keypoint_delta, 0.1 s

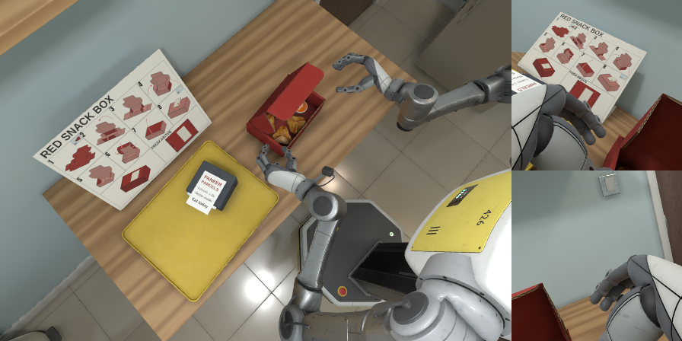R 256 777 498, -85 52 8, -9 -29 95, 52, tips 13 17 134, 25 85 135, 7 85 135, -11 85 131. L 61 816 278, -8 49 87, 100 7 5, 37, tips 14 -24 134, 26 -77 135, 7 -77 135, -11 -44 71. Base. Camera 939, 0 97 25, 100 0 0

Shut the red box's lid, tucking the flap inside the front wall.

R500472515525526487502515489t500499500i500500500m500500500r500500500 L465491498539513482531518500t500500500r500500500 B500500500
